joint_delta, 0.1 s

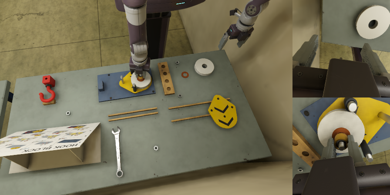R joints -9 29 61 87 1 4 21, 342 -144 82, 0 0 -100, -24 -97 0, 29. L joints 35 39 20 126 -3 -6 -33, 279 342 149, 1 0 -100, 0 -100 0, 94. Torso joints 896. Base. Camera 792 -180 816, -39 6 -92, 15 99 0

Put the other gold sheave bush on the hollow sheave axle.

R500519504485506492494490 B500500500
